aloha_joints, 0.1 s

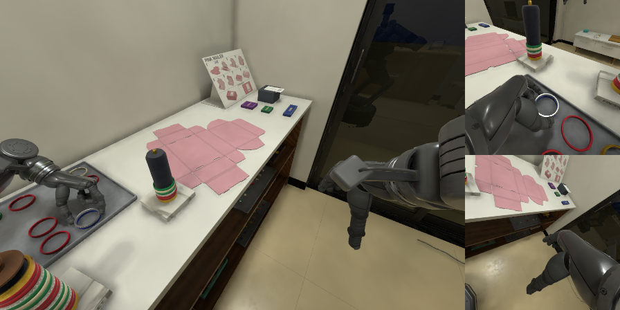R joints 98 55 -53 139 78 -108 75, 392 -194 977, 0 0 -100, 100 0 0, 96, tips 15 -12 123, 21 106 124, 4 106 125, -13 107 122, -28 104 102. L joints 81 53 -62 46 121 -106 -55, 495 398 822, -51 -25 -82, -44 90 0, 36, tips 16 -12 124, 15 -81 125, 6 -44 67, -10 -41 59, -21 -41 53. Torso joints 171. Base. Camera 178 0 1264, 80 0 -60, 0 -100 0
[1.412, 0.926, -1.087, 0.802, 2.106, -1.849, -0.955, 0.37, 0.016, -0.012, 0.124, 0.015, -0.081, 0.125, 0.006, -0.044, 0.067, -0.010, -0.041, 0.059, -0.021, -0.041, 0.053, 1.718, 0.964, -0.927, 2.421, 1.364, -1.881, 1.302, 1.00, 0.015, -0.012, 0.123, 0.021, 0.106, 0.124, 0.004, 0.106, 0.125, -0.013, 0.107, 0.122, -0.028, 0.104, 0.102, 0.171, 0.000, 0.000, 0.000]

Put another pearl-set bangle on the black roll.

[1.415, 0.928, -1.086, 0.807, 2.107, -1.851, -0.949, 0.22, 0.016, -0.018, 0.124, 0.015, -0.076, 0.125, 0.006, -0.044, 0.067, -0.010, -0.041, 0.060, -0.021, -0.041, 0.053, 1.718, 0.964, -0.927, 2.421, 1.364, -1.881, 1.302, 1.00, 0.015, -0.012, 0.123, 0.021, 0.106, 0.124, 0.004, 0.106, 0.125, -0.013, 0.107, 0.122, -0.028, 0.104, 0.102, 0.171, 0.000, 0.000, 0.000]
